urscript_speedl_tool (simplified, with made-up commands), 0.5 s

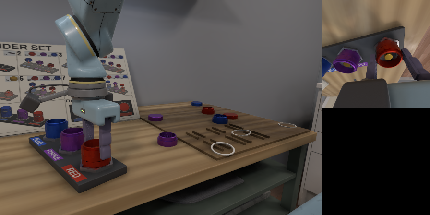R -133 155 380, 0 100 0, 69 0 -73, 51. Base. Camera 206, 1 21 98, 100 -2 0

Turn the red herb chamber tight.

speedl(in_tool([0.045, 0.024, 0.000, 0.01, 0.00, 2.02]), a=5)
rq_move(106)
set_base([0.000, 0.000, 0.000])
